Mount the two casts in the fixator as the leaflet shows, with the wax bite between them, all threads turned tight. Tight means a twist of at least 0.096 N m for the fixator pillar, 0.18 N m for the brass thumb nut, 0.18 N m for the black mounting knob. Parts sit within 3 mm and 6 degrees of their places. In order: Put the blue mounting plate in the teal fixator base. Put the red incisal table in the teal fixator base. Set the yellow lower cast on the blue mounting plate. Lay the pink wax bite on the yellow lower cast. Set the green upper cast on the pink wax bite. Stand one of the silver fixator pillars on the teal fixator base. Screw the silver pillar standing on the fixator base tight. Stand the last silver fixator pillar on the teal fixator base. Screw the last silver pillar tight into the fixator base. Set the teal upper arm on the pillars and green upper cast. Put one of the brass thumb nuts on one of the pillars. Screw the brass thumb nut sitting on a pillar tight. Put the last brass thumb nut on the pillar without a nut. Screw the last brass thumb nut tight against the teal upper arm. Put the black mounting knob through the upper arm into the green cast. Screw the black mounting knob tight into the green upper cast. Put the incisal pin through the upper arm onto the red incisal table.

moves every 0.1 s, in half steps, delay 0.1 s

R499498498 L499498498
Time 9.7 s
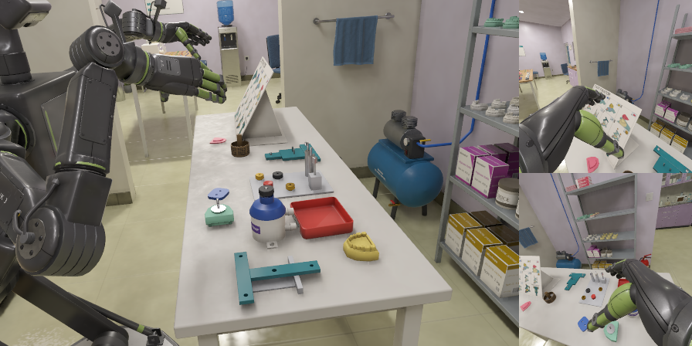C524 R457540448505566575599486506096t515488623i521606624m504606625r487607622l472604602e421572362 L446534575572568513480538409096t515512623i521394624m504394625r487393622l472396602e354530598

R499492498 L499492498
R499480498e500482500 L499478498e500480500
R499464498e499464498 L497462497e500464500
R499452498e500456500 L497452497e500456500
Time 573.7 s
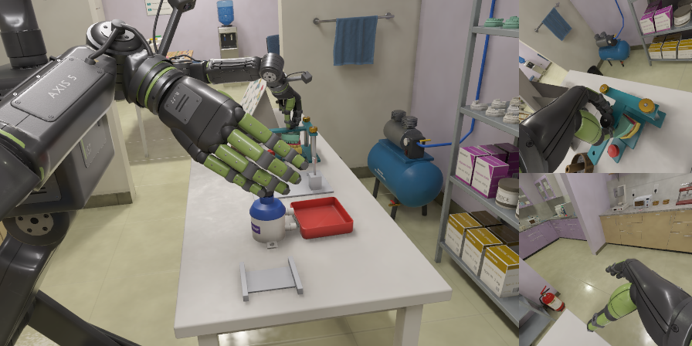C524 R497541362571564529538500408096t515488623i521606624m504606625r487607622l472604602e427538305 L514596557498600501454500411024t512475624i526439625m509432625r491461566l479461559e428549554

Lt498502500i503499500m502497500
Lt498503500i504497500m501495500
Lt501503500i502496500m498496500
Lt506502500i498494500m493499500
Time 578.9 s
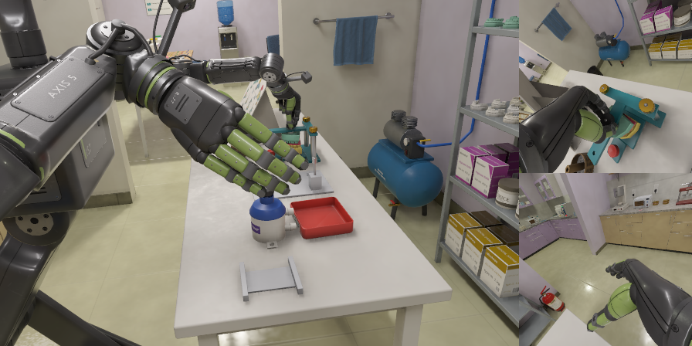C524 R497541362571564529538500408096t515488623i521606624m504606625r487607622l472604602e427538305 L514596557498600501454500411022t521472624i518434626m500435625r491461566l479461559e428549554

Lt494495498i504506499m505502499
Lt493495498i504507499m505502499
Lt492494498i503507499m505502499
Lt493493498i503507499m505503498
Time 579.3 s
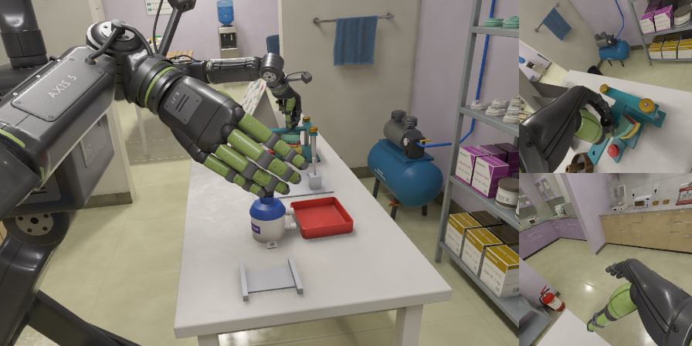C524 R497541362571564529538500408096t515488623i521606624m504606625r487607622l472604602e427538305 L514596557498600501454500411024t517474624i523436625m506433625r491461566l479461559e428549554

Lt494492499i502507500m504503499
Li501506499
Lt497501500i503500500m502498500
Lt498504500i505497500m501495500
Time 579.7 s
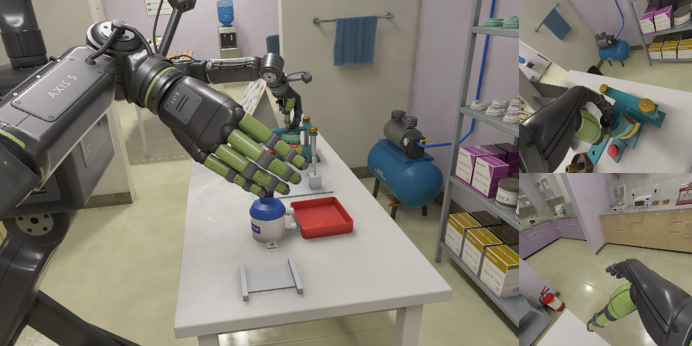C524 R497541362571564529538500408096t515488623i521606624m504606625r487607622l472604602e427538305 L514596557498600501454500411023t510474624i528441626m512432625r491461566l479461559e428549554

Lt499504500i503496500m499496500
Lt505503500i499494500m494498500
Lt511501500i493492500m490501500
Lt513498500i490492500m488503500
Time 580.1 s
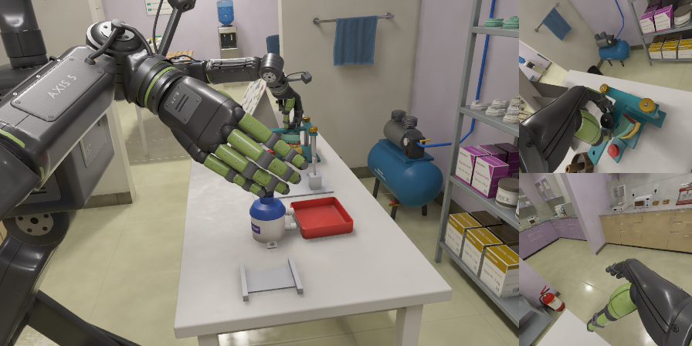C524 R497541362571564529538500408096t515488623i521606624m504606625r487607622l472604602e427538305 L514596558498600501454500411031t509478625i531437625m510428625r491461566l479461559e428549554

Lt510496500i491495500m491504500
Lt504494499i494501499m496505499
Lt499492499i497505500m501507499
Lt497491499i498507500m503507499
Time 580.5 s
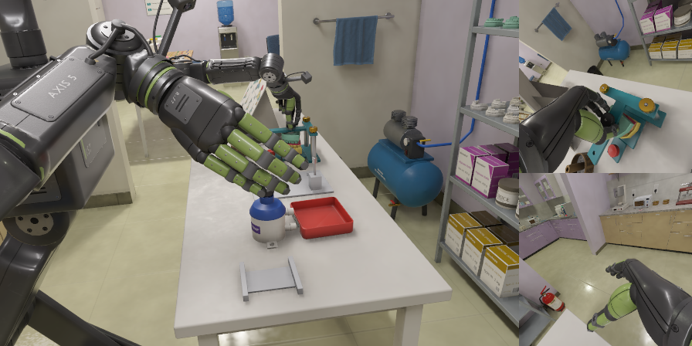C524 R497541362571564529538500408096t515488623i521606624m504606625r487607622l472604602e427538305 L514596558498600501454500411029t523475624i520430625m498432625r491461566l479461559e428549554

Lt496494499i499506499
Lt496495499i501505499m503503499
Lt495495499i502506499m503502499
Lt494495498i503506499m504502499
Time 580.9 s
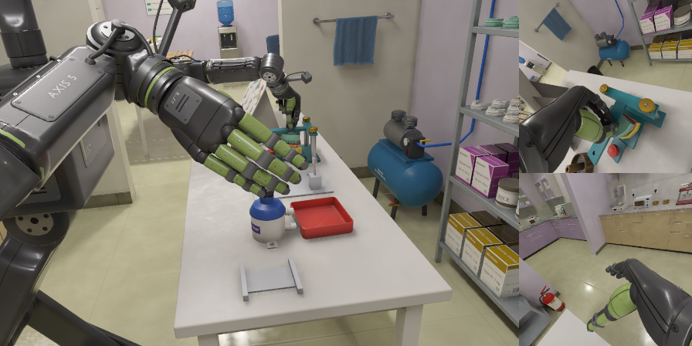C524 R497541362571564529538500408096t515488623i521606624m504606625r487607622l472604602e427538305 L514596558498600501454500411023t521472624i518434625m501435625r491461566l479461559e428549554

Lt493495498i504507499m505502499
Lt492494498i504507499m506502499
Lt493493499i504508499m506503499
Lt494492499i502508499m505503499
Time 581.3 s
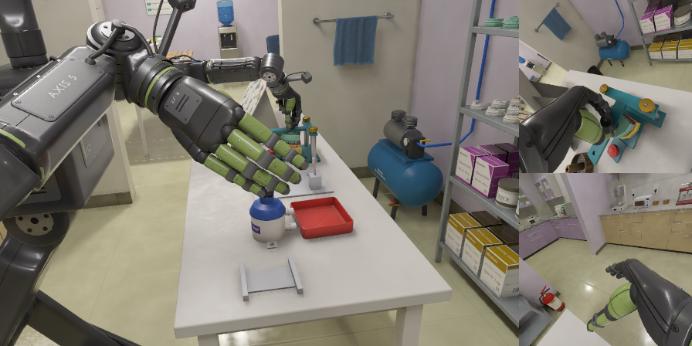C524 R497541362571564529538500408096t515488623i521606624m504606625r487607622l472604602e427538305 L514596558498600501454500411025t515474624i524437626m507433626r491461566l479461559e428549554

Lt495492499i501507499
Lt498493498i500504499
Lt499498499i502501499m500499499
Lt498503500i504498500m501496500
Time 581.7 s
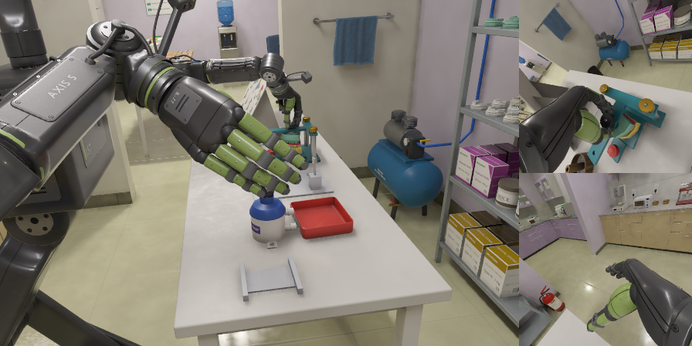C524 R497541362571564529538500408096t515488623i521606624m504606625r487607622l472604602e427538305 L514596557498600501454500411023t509475625i528441626m512432626r491461566l479461559e428549554

Lt498504500i504497500m500496500
Lt501503500i501496500m498497500
Lt505502500i498495500m495499500
Lt507501500i496495500m494500500
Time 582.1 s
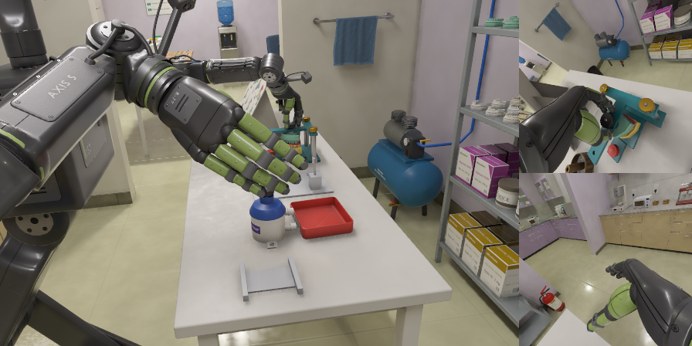C524 R497541362571564529538500408096t515488623i521606624m504606625r487607622l472604602e427538305 L514596557498600501454500411030t508478624i532438625m512428625r491461566l479461559e428549554

Lt501500500i500499500m500499500
Lt499500500i499498500m501500500
Lt502500500i497494500m499500500r499499500
Lt503500500
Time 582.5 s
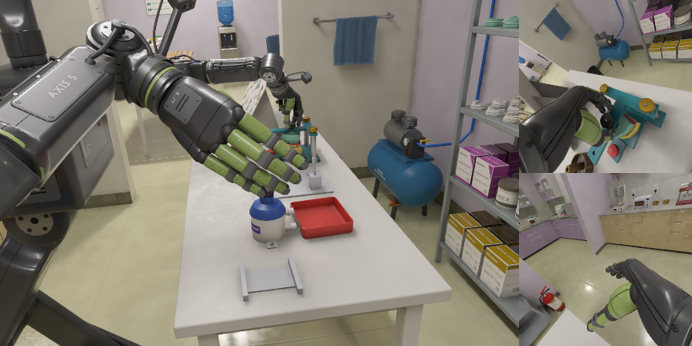C524 R497541362571564529538500408096t515488623i521606624m504606625r487607622l472604602e427538305 L514596558498600501454500411033t512479624i530434625m509427625r491461566l479461559e428549554

hold
Lt501494500i497506500m499505500
L494498502i498506500
L493498503t500494500i498506500m500505500
